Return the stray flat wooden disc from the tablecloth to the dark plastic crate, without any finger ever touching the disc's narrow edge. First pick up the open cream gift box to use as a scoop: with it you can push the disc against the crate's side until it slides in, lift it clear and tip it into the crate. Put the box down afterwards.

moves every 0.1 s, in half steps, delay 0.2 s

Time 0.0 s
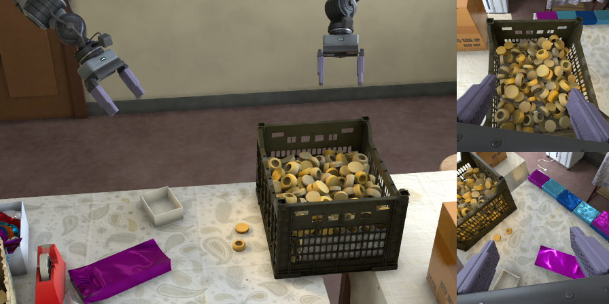C534 R440698598559572463450496414094e354646683 L576715652496572430401506513094e592644773

hold
R497498505501502498500 L490498500502498501500
R492496512502506494500 L477494501506494502500
R483490522503512488500 L452488499512490503500
R476484535505516482496 L428482499518484505500
R469482542506520477500 L408478500523478506500e481548453
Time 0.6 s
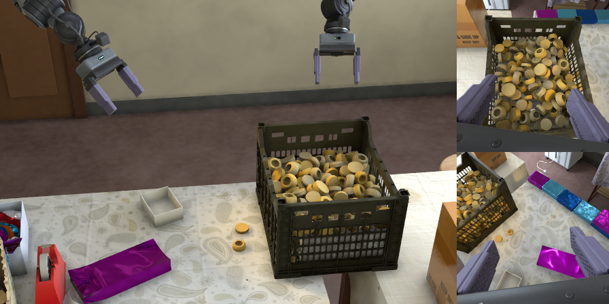C534 R438697600561569461446500416094e351646687 L570714652497575434400504509094e592645771

R467482545505522475495 L401476503524476507500e467566434
R469482542506520477500 L411478502521480505500e469560418
R475484534505516482500 L430480500518484502500e475546405
R481486528504514483500 L440484500517488504500e473538394
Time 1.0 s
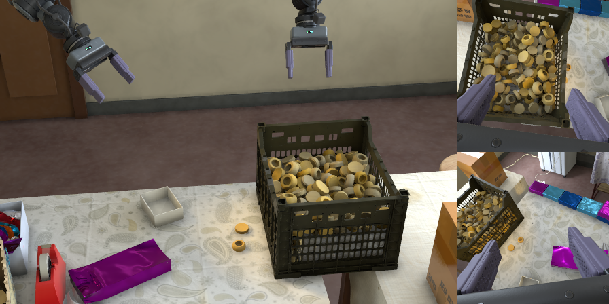C534 R431693610565561454434514426089e341644701 L550709653504585447400499492094e586657758

R483490525503514485500 L442484497514490505500e480522380
R485494519502510489500 L452488496509492504500e520476375
R488494514501506491497 L466492496509494501500e551434380
R493494514503506492500 L479498503509494501500e549412388
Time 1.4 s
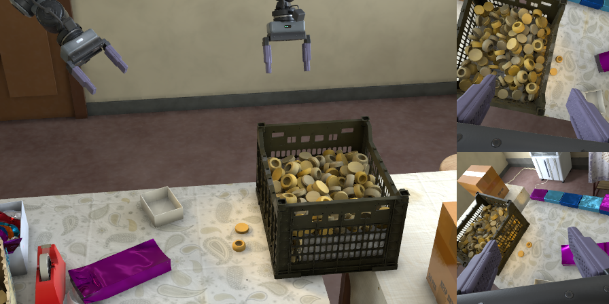C534 R427690615566555449429523433089e335641709 L537705652505589454401497485094e586659734

R491494513503506492500 L475498505509494501500e536414394
R489496512503506492500 L477498506509494501500e519420401
R489496512502508494500 L476496503508494503500e502428412
R490494515501508491500 L473494501509494504494e490432416
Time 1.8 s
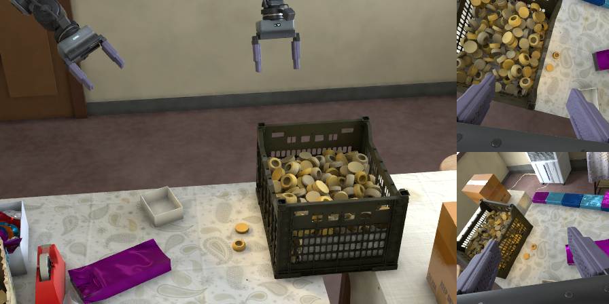C534 R425689618567552447428529437086e333638713 L532704652507591459402498480094e594641711

R486492520502508489500 L460492502511492502500e476430401
R480490523503510488500 L451490501511492502500e456428397
R479488524503512488500 L448490501511492502500e447436408
R478488529504516483497 L438488502511490502495e433442410
